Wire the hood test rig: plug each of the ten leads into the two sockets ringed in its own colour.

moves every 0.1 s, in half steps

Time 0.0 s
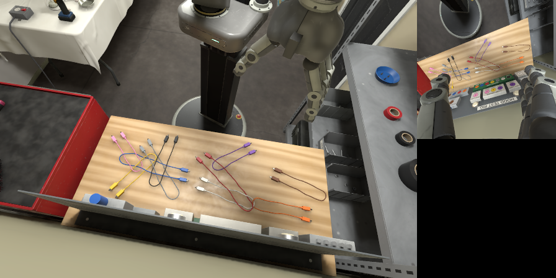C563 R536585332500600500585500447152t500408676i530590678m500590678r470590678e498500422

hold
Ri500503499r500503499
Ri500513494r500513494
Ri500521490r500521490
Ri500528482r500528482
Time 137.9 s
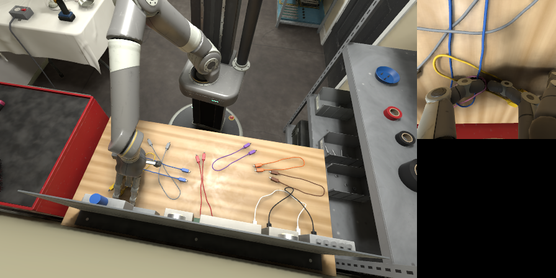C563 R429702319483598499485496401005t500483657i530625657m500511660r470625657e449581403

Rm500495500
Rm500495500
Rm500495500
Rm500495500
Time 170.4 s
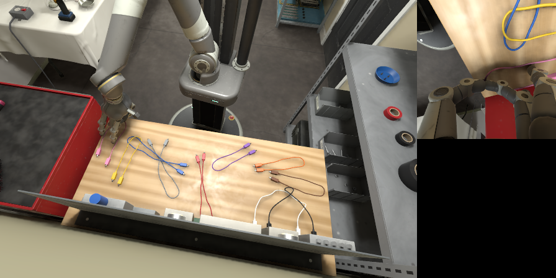C563 R406698377483598505449496414000t500487659i530595676m500504661r470594677e464567433

Rt500518487i500498501m500472477r500498501
Rt500515490i500494502m500476482r500494502
Rt500512492m500481486r500495502
Rt500511492i500497501m500482487r500498501
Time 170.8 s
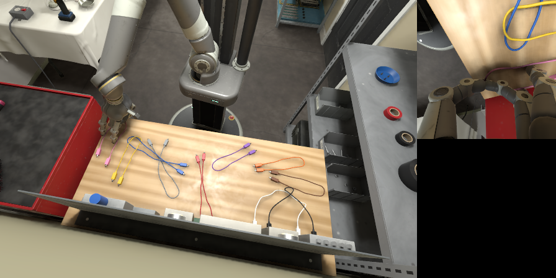C563 R406699377483598505449495414000t500487659i530591678m500505662r470590678e464567433

Rt500504496i500506497m500492492r500509496
Rt500491499i500515493m500511497r500521489
Rt500482500i500525486m500524498r500523488
Rt500479502i500526483m500527500r500521487
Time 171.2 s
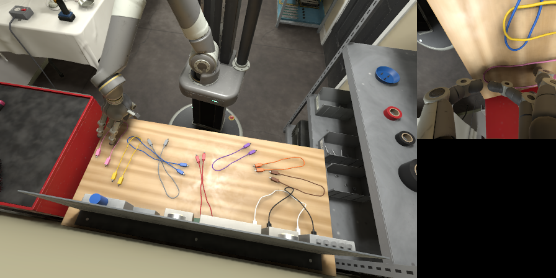C563 R406699377483598505449496414016t500478658i530608669m500518659r470611668e464567433

Rt500485502i500519487m500519502r500516489
Ri500512491m500508501r500511491
Rr500509492
Rt500499499r500505496
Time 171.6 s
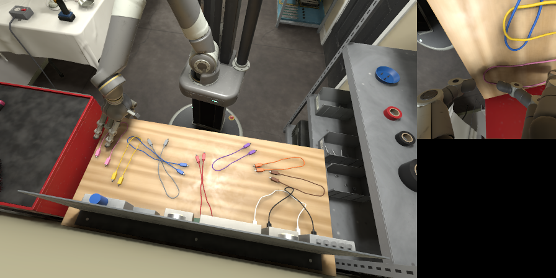C563 R406699377483598505449496414040t500467659i530624657m500530660r470623658e464567433

Rt500500499r500502498
Rt500501499
hold
Rr500503497
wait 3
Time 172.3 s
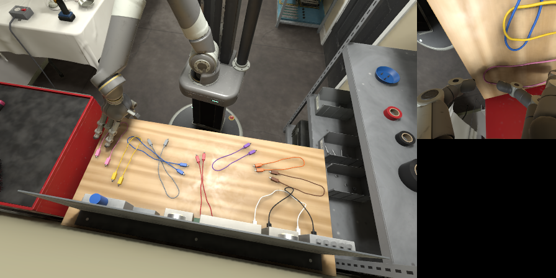C563 R406699377483598505449496414040t500467658i530625657m500530660r470622659e464567433

R505478496501492502500t500506500m500495500r500502498
R513458488501480502500
R527454478501464502500m500495500
R537462469502450501500t500503500m500495500
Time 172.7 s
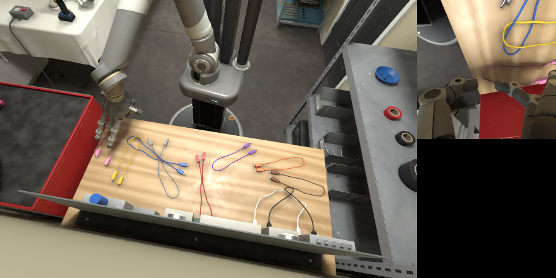C563 R409692374481598503463495407030t500472658i530625657m500526660r470621660e472564433

R540474466502444501500t500502500m500495500
R541484463501442502500t500502500
R539490464499442502500t500503500
R540492466499442502500t500499499
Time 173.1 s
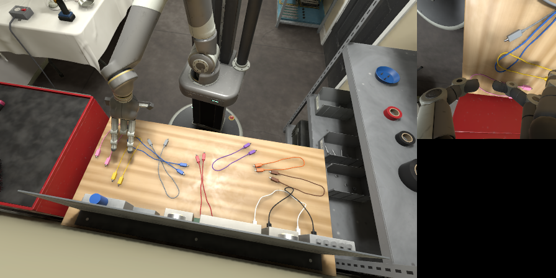C563 R418687366479598495506496400024t500474659i530625657m500521660r470621660e484562431

R540494466499442502500t500503498i500498502m500494497r500502498
R539494464499442502500t500503499i500500499m500499500r500503497
R539496464499442502500t500504499i500499501m500495498r500502498
R538500466499442502500t500502500i500501499m500502501r500504496
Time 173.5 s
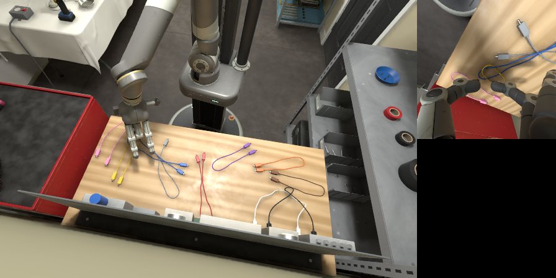C563 R428686357481597485549496413018t500477657i530622659m500518659r470620661e493562429

R537500469497442503500i500504497m500502501r500505496
R537500469497440503500i500503497
R538500466495440504500i500501499
R536504467494442502500
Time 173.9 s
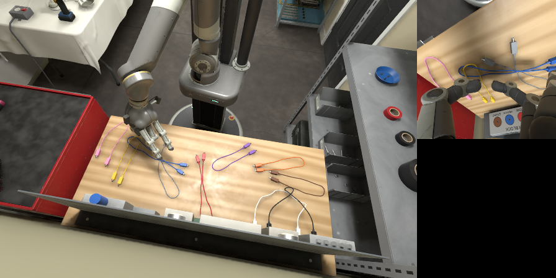C563 R436686350488596476583497444019t500477657i530625657m500520660r470624657e495562429

R535504469494442502500
R535504469494442502500
R537504469494442502500
R537506469494442500500
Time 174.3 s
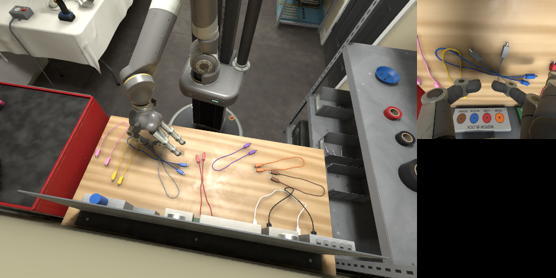C563 R445687343499595469599497485019t500477657i530625657m500520660r470625657e491562429

R535508469494442500500
R533508470492442500500e437508504
R535508469493442498500
R531508470493442496500e402520507
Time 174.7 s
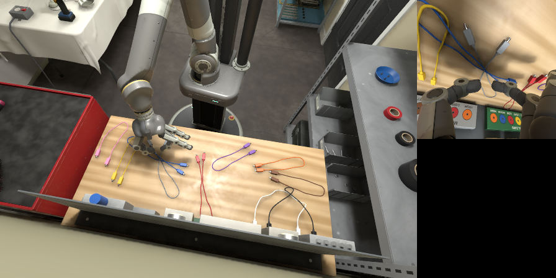C563 R453689336513593467595497530019t500477657i530625657m500520660r470625657e477564429

R535510469493442496500e395528503
R533510470493444496500e393536498
R532510472494448495500e388546495
R528512475496452495500e384558496
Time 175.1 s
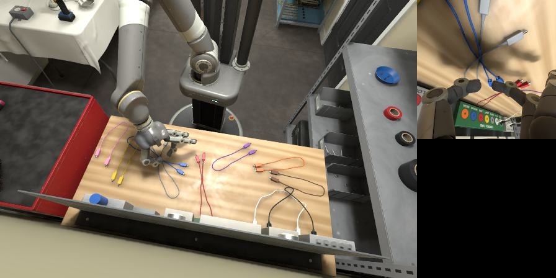C563 R460691330530591472573497568019t500477657i530625657m500520660r470625657e453572429

R525514478497458497500e391566492
R522518481497464497500e407566487
R515516487497476497500e434550488
Re471524494
